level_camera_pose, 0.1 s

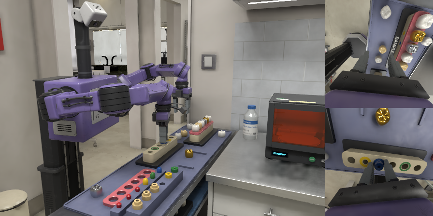R 2 372 1110, 0 100 0, -14 0 -99, 31. L 98 307 1369, 0 100 0, 89 0 -45, 55. Base. Camera 445, 0 21 98, 100 1 0
R500593528500600500486500401031 L525577592500600500589500455055 B500500500

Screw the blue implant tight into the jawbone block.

R500593528500600500538500407031
